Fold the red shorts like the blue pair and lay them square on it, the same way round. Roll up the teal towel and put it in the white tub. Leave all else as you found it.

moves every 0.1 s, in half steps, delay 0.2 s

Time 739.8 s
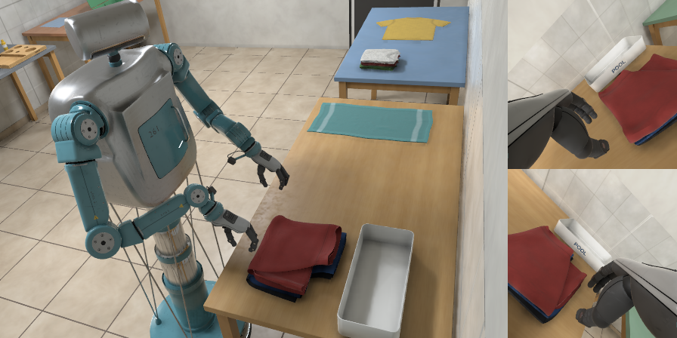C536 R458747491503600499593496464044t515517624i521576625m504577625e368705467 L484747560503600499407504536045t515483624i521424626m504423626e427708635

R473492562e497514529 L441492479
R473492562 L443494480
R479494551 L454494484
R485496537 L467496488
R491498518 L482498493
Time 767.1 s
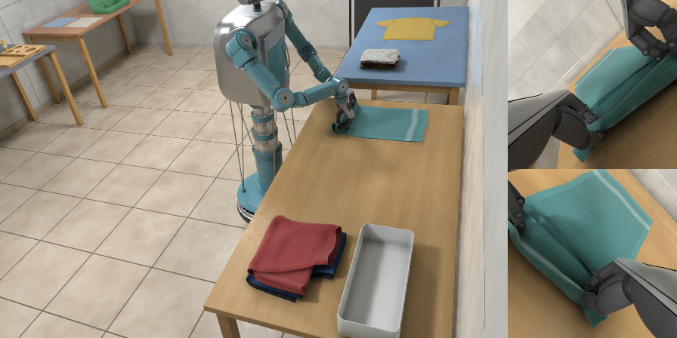C536 R568789719454587520580550467000t518541623i525555625m504553624e502733692 L587791762517598493409519538006t516467625i521447626m504445625e544743848

Rt502529485 Lm500507499
L498510502t500492498i499505498m500503498
Lt501479494i498512495m501506496
Lt503467487i498519491m501509494
Lt504461482i498523488m501512493
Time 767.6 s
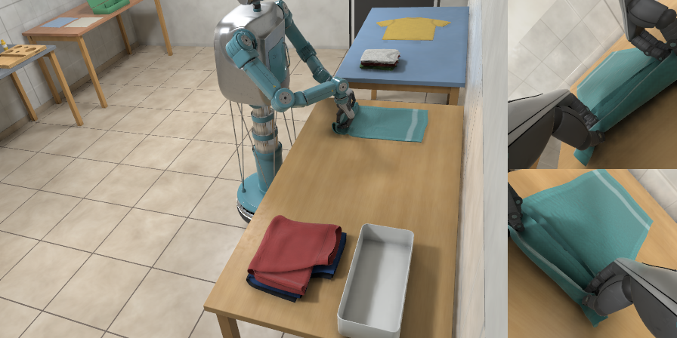C536 R568789719454587520580550467000t516541623i521555625m504552624e502733692 L587791762520598491410522538005t516469625i521450626m504448627e543743848

hold
hold
hold
R500500500497500494500 L498504502503500506500
R498498500496500489500 L498500502504500511500
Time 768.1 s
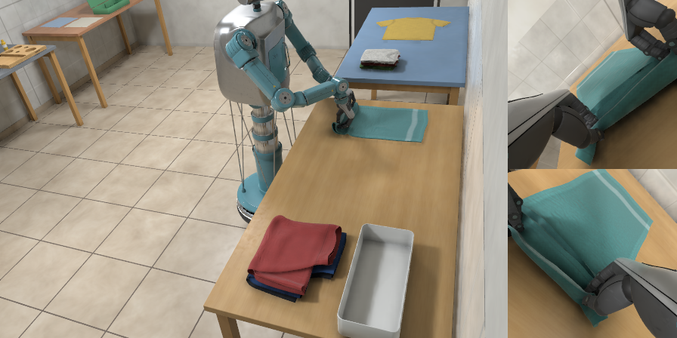C536 R568789719454587520580550467000t516541623i521555625m504552624e502733692 L587791762520598491410522538001t516465625i521449626m504449625e543743848

R494494503492500481500 L498494502508500519500
R491490504489500474500 L496488503511500524500
R489488506489500472500 L494484501511500526500
R489488506489500472500 L492482501511500526500
R487488507489500474500m501492496 L490482502509502527500
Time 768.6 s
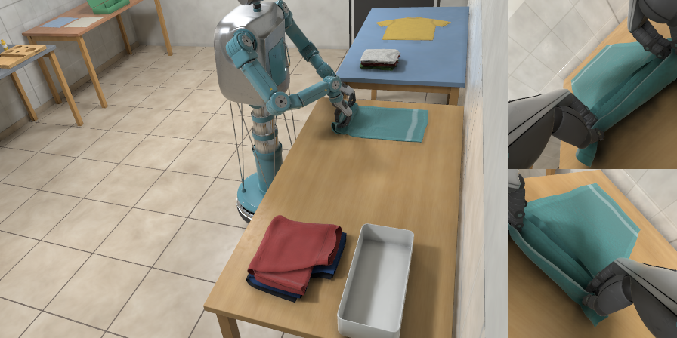C536 R567788720469594513587534463000t516541623i521555625m504552624e497735689 L586789763505600498408505539001t516465625i521449626m504449625e547742846

R485486507490500478500 L491480504508502523500
R483482507493500487500 L487480507507500513500
R481480510 L483478507
R479480508 L479480508
R479480508500500500500 L479480508
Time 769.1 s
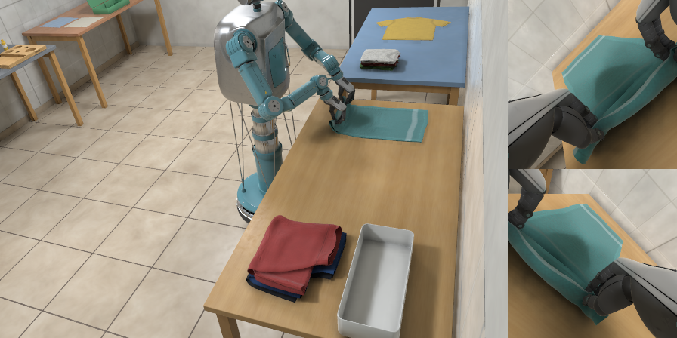C536 R564784721487599505591514461000t516541623i521555625m503552624e488738686 L582784764487599506409486539001t516465625i521449626m504450625e551740843

R479482508 L479482508
R478482510 L479482510
R475482509500500502500 L478484510500500502500e502496510
R475484509 L475484509501500504500
R477486508503500504500 L475484509
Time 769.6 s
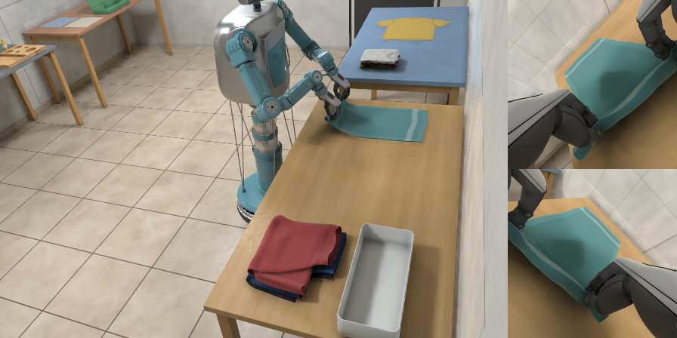C536 R558779724487599505591514461000t516541623i521555625m503552624e485739685 L577779767487599506409486539001t516465625i521449626m504450625e550740845

R478486510 L477486508503500504500
R481488510501500504500 L481490510503500504500
R485494507501500504500 L485494507501500504500
R493496503e503496495
hold
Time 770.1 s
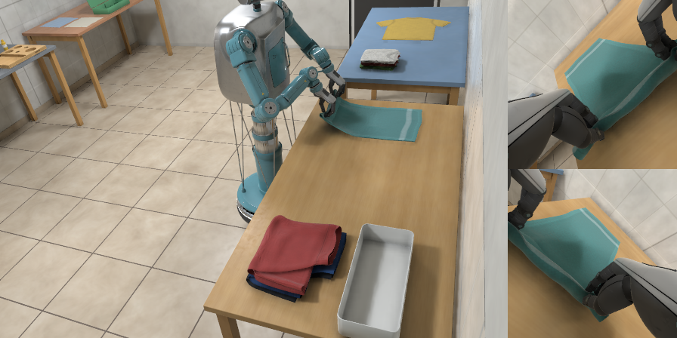C536 R553775726484599507591517462000t516541623i521555625m503552624e483739685 L571776769485599507409483538001t516465625i521449626m504450625e550740847

R500500500
hold
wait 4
L498500500
hold
hold
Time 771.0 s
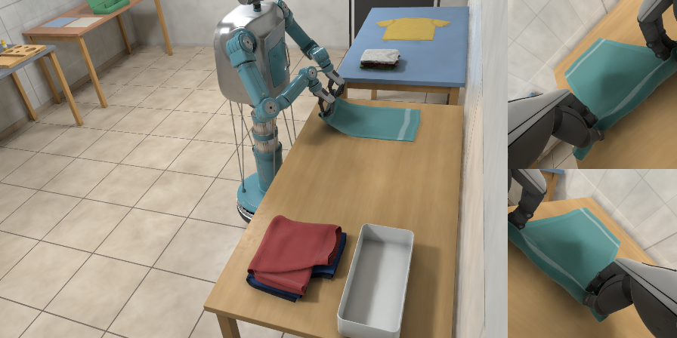C536 R552775726484598507591518462000t516541623i521555625m503552624e484739684 L570776769484598507409483538001t516465625i521449626m504450625e550740847

hold
hold
R500502500501500506500 L500500500503500506500
R500502500505500513500 L500502500507500513500
R500504500508500521500 L502504500508500521500
R500506500511500526500 L500506500511500526500
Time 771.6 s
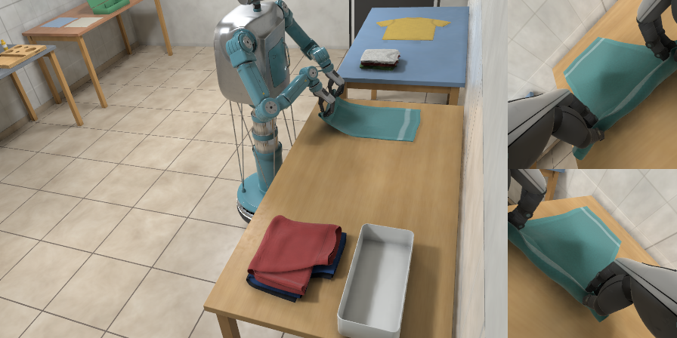C536 R552775727481598508590521462000t516541623i521555625m503552624e484739685 L570776769481598508410480538001t516465625i521449626m504450625e550740847

R502508500512500530500 L500508500512500530500
R502508500512500530500 L502508500512500530500
R502508500512500530500 L504508499512500530500
R504508499512500530500 L504508497512500530500
R506510499513500528500 L506510497511500528500
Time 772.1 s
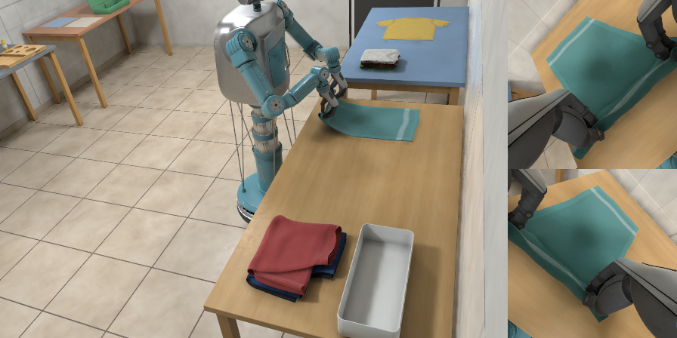C536 R551777727460590517583543465000t516541623i521555625m503552624e490738687 L569777770460590517417457535001t516465625i521450626m504450625e553739840

R507512497513500528500 L506512497513500528500
R507514497512500530500 L507514497514500530500e525480469
R509514496511500528500 L509516496511500528500e529474472
R509514496508500521500e530482511 L512514498508500521500e522478476
R509514496505500513500e525482503 L511514496505500515500
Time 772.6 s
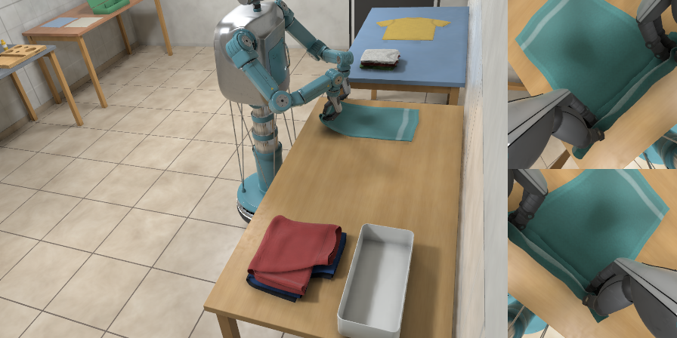C536 R552779727437573527567568471000t516541623i521555625m503552624e499735691 L569779769438573527432432528001t516466625i521450626m504450625e557736831

R513514493503500507500e520484500 L513512493
R515512493e516486499 L515510493
R517510493e514486497 L515510495
R517510493e514488497 L515512495
R515510493497500496500e511488496 L517512493500500498500
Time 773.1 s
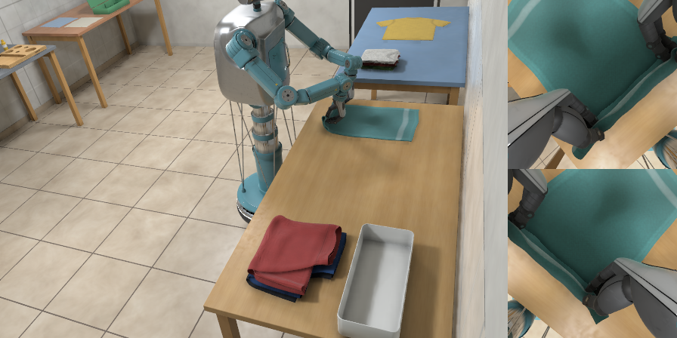C536 R554782725429563530558577475000t516541623i521555625m503552623e505731693 L573782768429564530441423525001t516466625i521450626m504450625e560732826

R515512493497500494500e507490497 L517510493499500494500
R515512493499500494500e506494497 L515510493497500493500
R513512495499500494500 L513512495497500493500
R515510495497500493500 L513512495497500494500
R515510495497500493500 L513512495499500494500
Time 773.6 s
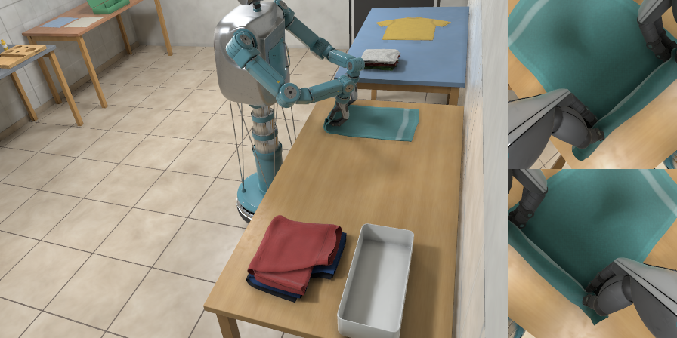C536 R559785724431566529561575475000t516541623i521555625m503552623e508728692 L577785766431567529439425526001t516465625i521450626m504450625e561731823

R511510496497500494500 L511510494499500494500
R507508497499500496500 L507506497497500494500
L504502499
L502502500
hold
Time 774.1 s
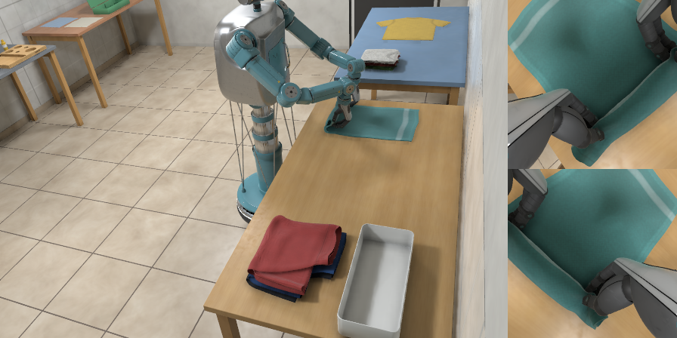C536 R562788722434570528565571473000t516541623i521555625m503552623e509728693 L580788765435571528435429528001t516465625i521450626m504450625e561731823

hold
hold
hold
R498498500493500487500t503525488i499481491m501495497 L498496500496500489500t503467485i498520490m500507495
R498494500489500474500t501509496i500494497m501504500 L496494501491500475500t501484494i500503498m500497499
R496494501486500468500t500490501i501509500m501514502 L496494503488500468500t500504499i500488500m500485501
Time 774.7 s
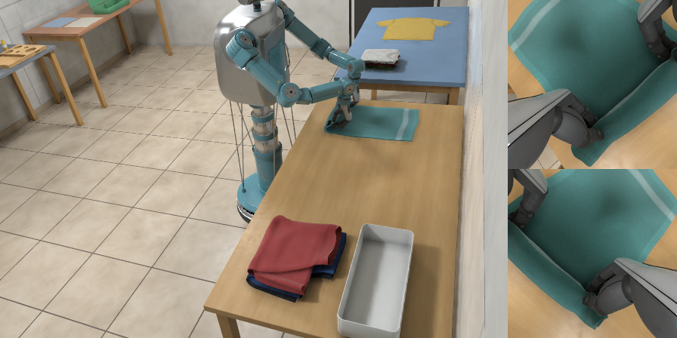C536 R562788722434570528565571473000t516541623i521555625m503552623e509728693 L580788765435571527435430528001t516465625i521450626m504450625e561731823

R498496500485500466500t500482502i502514500m501515502 L500496502485500466500t499512500i500482500m501486500
R502498500488500468500t500480502i500514500m500515501 L502498500486500468500t499515500i500483499m500483500
R502496500488500470500t500487501i500509500m500508500 L502498500488500470500t500511500i500488499m500491500
R502496500489500472500t500496500i500502500m500503500 L502496500489500472500t500504500i500496500
R502498500491500473500 L502496500489500474500
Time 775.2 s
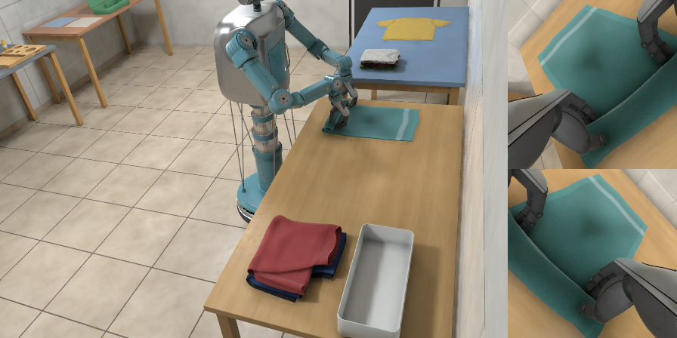C536 R563787722459589517582545465030t515525625i521570625m504569625e499732686 L581788765459590517418456535028t515475624i521432625m504432625e558735834

R504498497492500477500 L502498500492500477500t500499500
R502498500492500481500 L502498498492500481500t500499500i500501500m500501500
R504498499493500485500 L504498497493500483500
R502496500493500487500 L502498500493500487500
R498488500495500487500 L498488500495500487500
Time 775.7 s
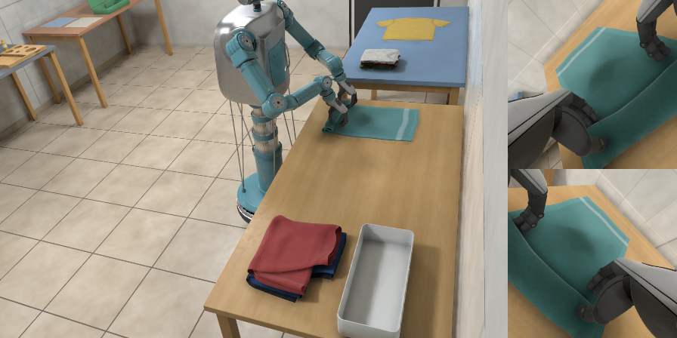C536 R564787721478597510589524462032t515523624i521570625m504570625e492734684 L582787764478597509411476538032t515477624i521430626m504430625e554738841

R494480501495500487500 L496480503495500487500
R494476501493500487500 L494476503495500487500
R493476503493500487500 L491476504495500487500e499496516
R479484510496500491500 L477484508496500491500
R464494515499500494500e478504492 L464494515497500494500
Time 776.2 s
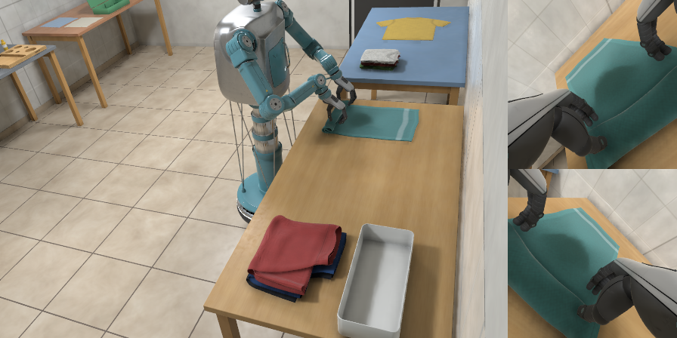C536 R564783721490599504592511461032t515523624i521570625m504570625e489735682 L582784764490599504408489539031t515477624i521430625m504430625e552739844

R456500516499500496500e476506492 L456500516497500496500
R456500516497500496500e475508497 L457500518499500496500
R457500518497500496500e475508499 L459500518499500496500
R459500518499500496500 L458500516497500496500
R459500518499500496500 L457502518499500496500
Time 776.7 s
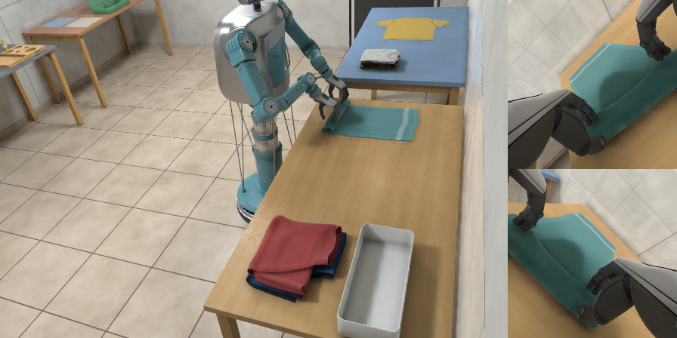C536 R555781725497600501592503461032t515523624i521570625m504570625e483737681 L573781768497600501408497539031t515477624i521430625m504430625e549740850

R460500516497500496500 L461500518499500496500
R473500509 L475500509
hold
L500500500
hold
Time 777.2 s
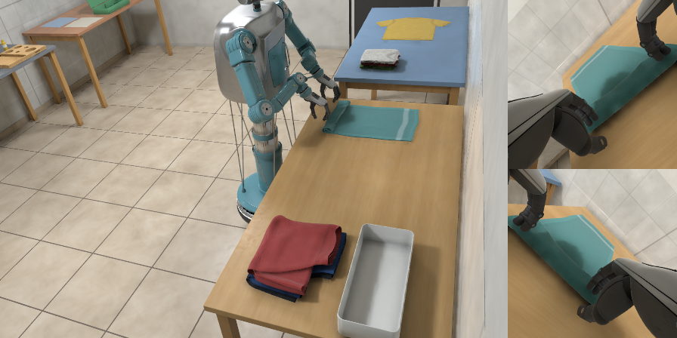C536 R546781729500600500592500461032t515523624i521570625m504570625e477739681 L564781772500600500408500539031t515477624i521430625m504430625e544741855

hold
R494512503 L496512501
R489524506 L493524503
R485530507 L489530504
R487528505 L491528504
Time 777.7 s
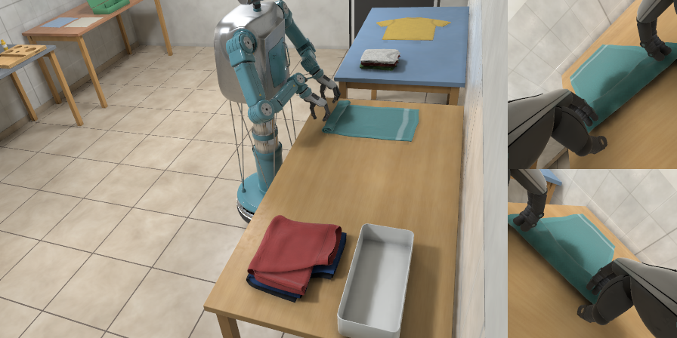C536 R546782729499600500592501461032t515523624i521570625m504570625e477739681 L564782772500600500408500539031t515477624i521430625m504430625e543741855

R498522498 L498522500
R509514496 L509514496
R519506492 L519506492
R527502491 L526502489
R528500489 L528500489e518494488
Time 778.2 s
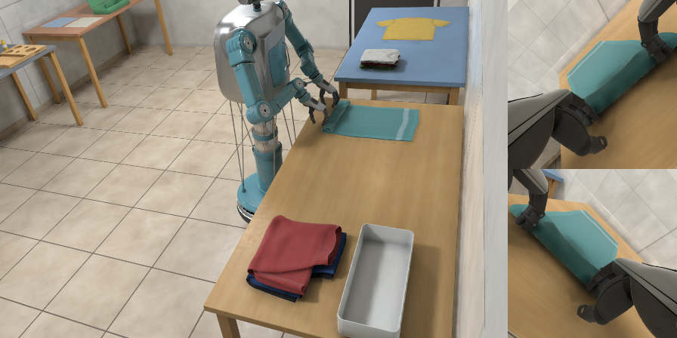C536 R545788729499600500592501461032t515523624i521570625m504570625e474740682 L564789772500600500408500539031t515477624i521430625m504430625e541742856

R528500489 L528500489e520494488
R528500489 L528500489
R528500489e520492496 L528500489
R528500489 L528500489
R528500489 L528500489
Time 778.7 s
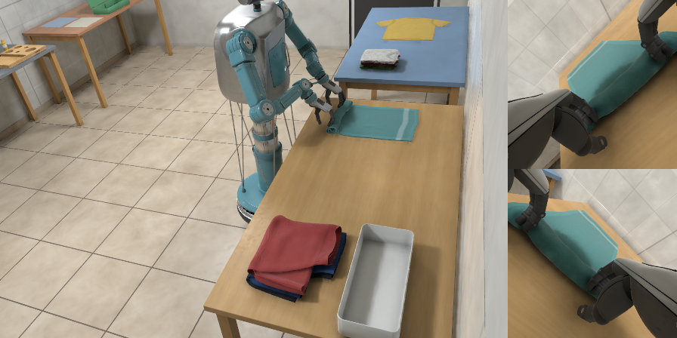C536 R552788727499600500592501461032t515523624i521570625m504570625e478739682 L571789769500600500408500539031t515477624i521430625m504431625e545741853

R528500489 L528500489
R528500489 L528500489
R528500489 L528500489i500499500
R528500489 L528500489
R528500489 L528500489
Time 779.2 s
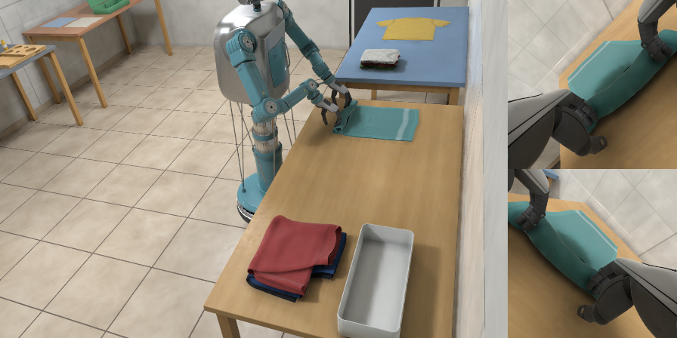C536 R559788723499600500592501461032t515523624i521570625m504570625e483738682 L578789766500600500408500539031t515477624i521431625m504431625e548740849

R526500489 L526500489
R517500493 L515500493
hold
hold
hold
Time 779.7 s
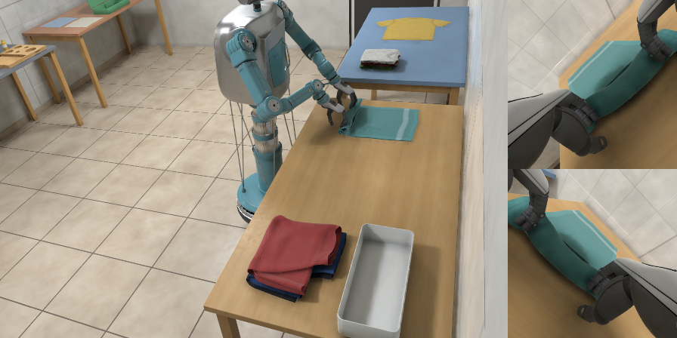C536 R565788721499600500592501461032t515523624i521570625m504570625e486737683 L584789763500600500408500539031t515477624i521430625m504431625e550740846

hold
hold
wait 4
R502488500503500507500 L502488500503500507500
R504476499507500515500 L504478499507500515500
R506472499508500519500 L504472497508500519500
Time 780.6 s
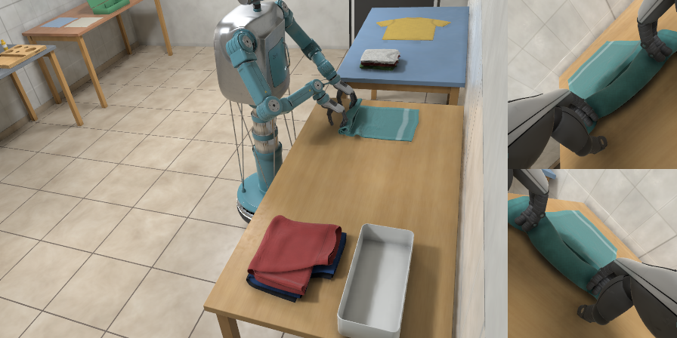C536 R565788721499600500592501461032t515523624i521570625m504570625e486737683 L584789764499600500408499539031t515477624i521430625m504431625e550740846

R506474499508500519500e529480494 L506476497508500519500
R511484496 L511486496504500511500
R519498492 L519498492
R513512493500500502500 L513510495
R506520497 L506518497500500500500
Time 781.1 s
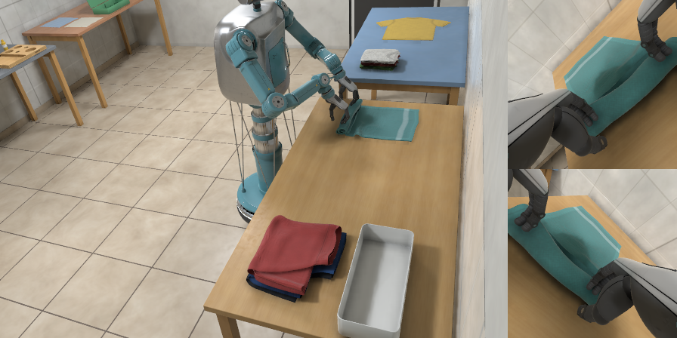C536 R567783720486599506591515462032t515523624i521570625m504570625e492733682 L585783763486599506409485539031t515477624i521430625m504431625e555737842

R500522500 L500522500
R498522500 L500522500e500500500
R498522500 L500522500
R498522500 L498520500
R489514506 L487514505
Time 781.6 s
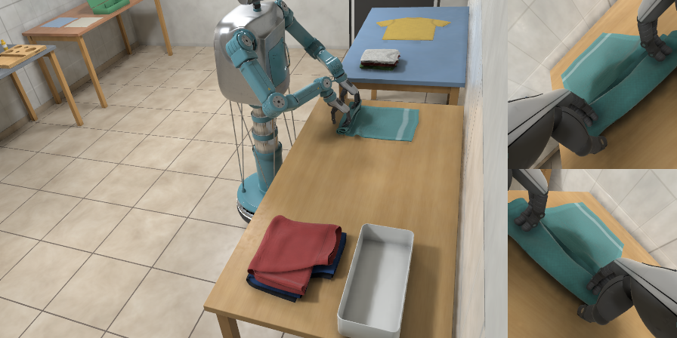C536 R568787720485599506591516462032t515523624i521570625m504570625e493734683 L587788762486599506409485539031t515477624i521430625m504431625e555737841

R476510511 L476508511m500499501
R468508512 L468508514
R466508513 L466508515i500501500m500499501
R465508511 L466508515
R466508513m499501502 L466508515
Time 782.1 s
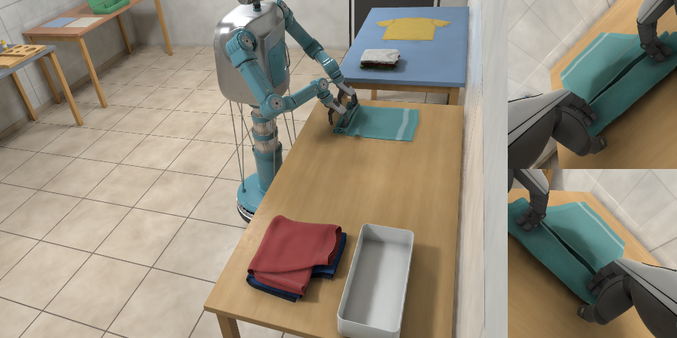C536 R565789721487599506591515462032t515523624i521570625m504570625e490735683 L583789764487599505409486539032t515477624i521429625m504430625e553738843

R466508513 L466508515
R466508513i500500501 L466508516
R464508513m500500501 L466508516
R464508513e485502495 L466508515i500502500
R464508513 L466508515
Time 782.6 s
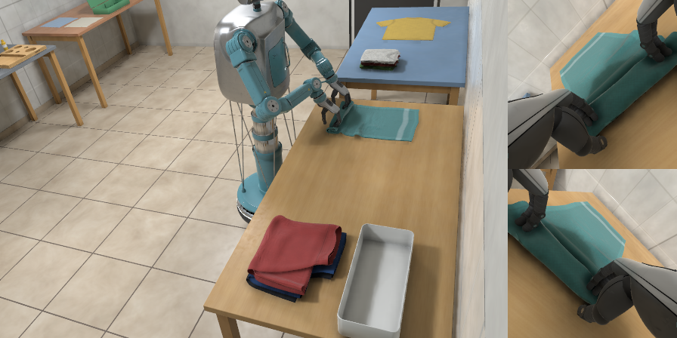C536 R557789725487599506591514462032t515523624i521570626m504570626e485737683 L575789767487599505409486539032t515477624i521430625m504430625e550740847

R467508510 L468508514
R477508506 L478508510
R488508502m500501500
Ri500500499
hold
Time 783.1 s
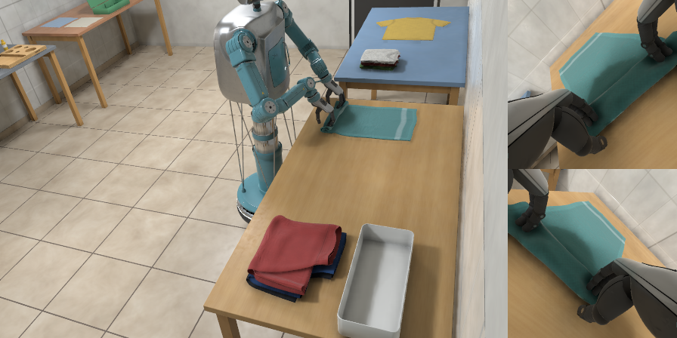C536 R550789727487599506591514462032t515523624i521570626m504570626e482738682 L569789770487599505409486539031t515477624i521430625m504430625e547741850

Rm499500500
R496502501500500500500t500495500i500505500m500506500 L494502503t500506500i500494500m500492500
R496490501500500498500t500493500i500508500m500509500 L493490503500500498500t500507500i500492500m500490500
R496478499497500496500i501509500m500510500 L493478503499500496500i500491500m500489500e505496507
R498472498497500494500i501507500m500508500 L496472503499500494500i500493500m500492501e509494506
R502476500497500493500i500502500m500503500 L502474500497500493500i500498500m500499500
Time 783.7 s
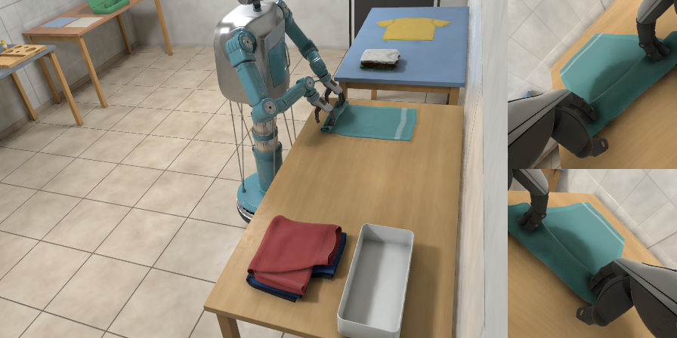C536 R550787728488599505591513462042t515519625i521575625m504576625e481738682 L568788770488599505409487539043t515482624i521425625m504423625e546741851

R508482499496500489500i500499500m500498500 L507482497496500491500i500501500m500503500
R511490496496500489500i500497500 L509490496496500489500i500502500m500504500
R511494494496500489500m500497500 L511494496493500487500i500502500
R509496496496500491500 L509496496496500491500
hold
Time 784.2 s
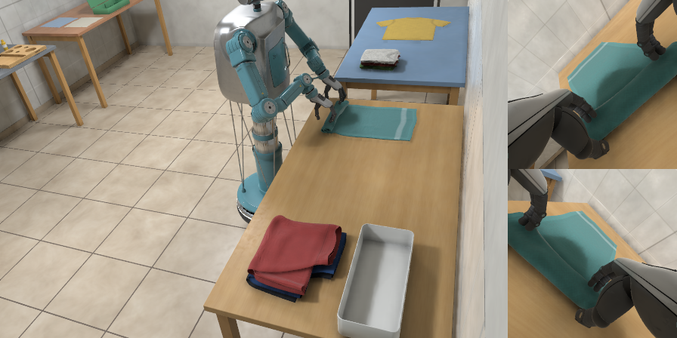C536 R552782727496600502592504461047t515516624i521578625m504578625e481737681 L570783769497600501408496539047t515484624i521422625m504422625e547740852

hold
hold
R500512500499500496500t500502500i500499500 L504512499497500496500t500498500i500501500m500501500
R500522500497500493500t500511498i499494499m500497499 L506522499497500493500t501490499i500507499m500504499
R500526498497500493500t500503500i500499500m500499500 L502528500496500491500t500498500i500502500m500501500
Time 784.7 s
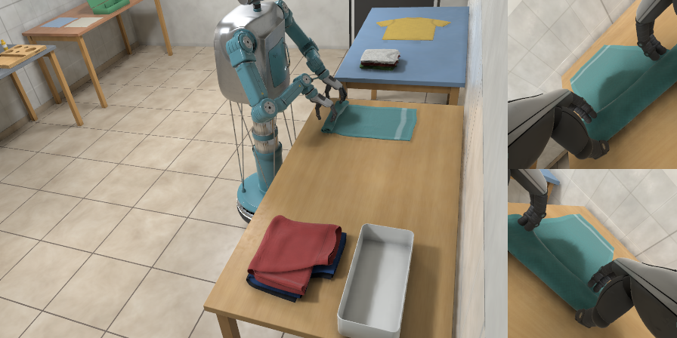C536 R553782726500600500592500461046t515516624i521577625m504577625e481737681 L571783769500600500408500539046t515484624i521423625m504422626e547740852

R500524500497500493500t500511498i500493499m500495499 L500526500497500493500t501489498i500507499m500505499
R500524500497500494500t500496501i500502501m500499501 L500522500497500494500t499503500i500498500m500500501
R500520500 L500520500m500499500
R502518500 L500520500t499506501i500496501m500498500
R500518500i500501500m500501500 L502518500
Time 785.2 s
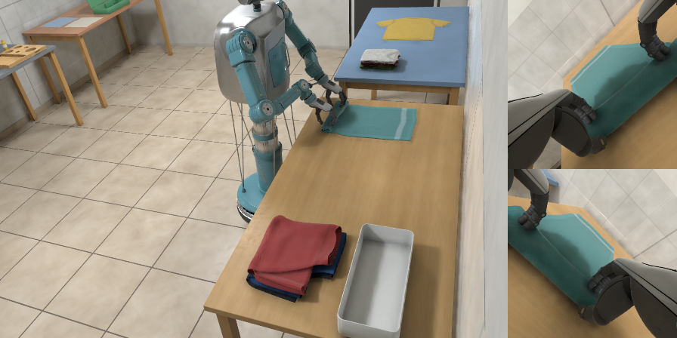C536 R553789726506600497592494461035t515523624i521573625m504574625e478739682 L572789769507600497408507539035t516477623i521428625m504426625e544741854

R500512500 L502512500
Ri500501500 Lm500499501
hold
Rm500502501 Li500497500
Li500496500m500498501
Rt500506500i500496500m500496501 Lt500495500i500503500m500504501
